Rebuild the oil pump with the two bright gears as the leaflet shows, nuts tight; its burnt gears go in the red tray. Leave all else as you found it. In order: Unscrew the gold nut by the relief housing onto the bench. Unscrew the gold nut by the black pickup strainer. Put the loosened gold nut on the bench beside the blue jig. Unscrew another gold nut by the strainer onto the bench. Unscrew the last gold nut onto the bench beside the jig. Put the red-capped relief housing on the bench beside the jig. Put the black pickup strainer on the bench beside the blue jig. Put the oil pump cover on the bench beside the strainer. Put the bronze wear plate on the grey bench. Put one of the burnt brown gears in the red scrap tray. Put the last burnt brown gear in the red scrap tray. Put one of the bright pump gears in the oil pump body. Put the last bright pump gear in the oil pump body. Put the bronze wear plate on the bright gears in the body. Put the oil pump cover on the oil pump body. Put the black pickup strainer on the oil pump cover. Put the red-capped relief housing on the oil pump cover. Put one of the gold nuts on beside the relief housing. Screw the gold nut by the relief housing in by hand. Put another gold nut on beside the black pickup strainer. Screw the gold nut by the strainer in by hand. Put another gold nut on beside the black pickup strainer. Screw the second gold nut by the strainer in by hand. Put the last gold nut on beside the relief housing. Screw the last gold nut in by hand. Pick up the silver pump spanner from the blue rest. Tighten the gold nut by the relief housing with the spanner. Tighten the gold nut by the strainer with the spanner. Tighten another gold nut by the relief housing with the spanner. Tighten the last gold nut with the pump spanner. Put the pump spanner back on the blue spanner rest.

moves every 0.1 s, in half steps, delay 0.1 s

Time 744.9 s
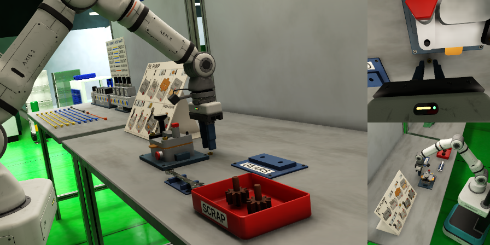C510 R509569541499600500456499590023e443457505

R500504500500518500500
R501508502500526500500
R501510502500532500500
R501512502500530500500
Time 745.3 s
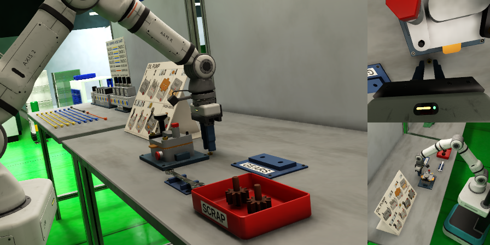C510 R509571541499600500472499596023e444458506

R500514500500524500500
R498512501500516500500
R500510500
hold
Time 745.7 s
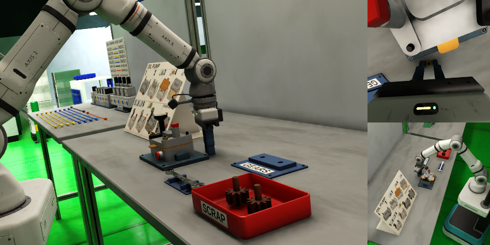C510 R509573542499600500485500599023e445459507

R500502500
hold
hold
R500500500500500500477
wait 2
